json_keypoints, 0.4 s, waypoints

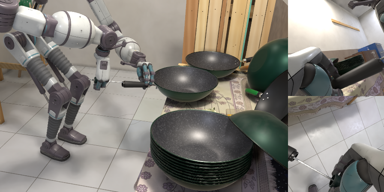R 480 -232 708, -57 41 -71, 37 -64 -67, 28, tips 21 32 153, 30 79 155, 6 80 154. L 656 -55 651, 42 -67 -61, -58 32 -75, 23, tips 22 -37 153, 30 -80 155, 6 -81 154. Base. Camera 1251 -1411 1347, -36 81 -46, 91 42 2
{"right": {"points": [548.5, -281.3, 793.7, 470.9, -217.1, 724.2, 488.7, -247.7, 692.4], "thumb": [21.2, 31.7, 153.1], "index": [29.5, 79.4, 155.1], "middle": [6.2, 80.2, 153.9]}, "left": {"points": [605.7, 25.6, 724.7, 643.4, -48.2, 635.3, 668.2, -62.0, 667.4], "thumb": [21.5, -37.3, 152.7], "index": [29.9, -80.2, 154.7], "middle": [5.8, -81.0, 153.9]}, "base": [0.0, 0.0, 0.000]}

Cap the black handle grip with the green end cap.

{"right": {"points": [547.9, -283.6, 789.0, 474.6, -223.1, 714.0, 487.4, -244.0, 691.8], "thumb": [23.0, 49.7, 148.4], "index": [29.1, 65.6, 151.1], "middle": [6.5, 74.9, 152.2]}, "left": {"points": [605.8, 25.6, 724.8, 647.8, -50.7, 641.0, 663.9, -59.7, 662.0], "thumb": [23.6, -56.2, 146.9], "index": [29.6, -66.6, 150.7], "middle": [6.1, -75.4, 152.2]}, "base": [0.0, -0.1, 0.000]}
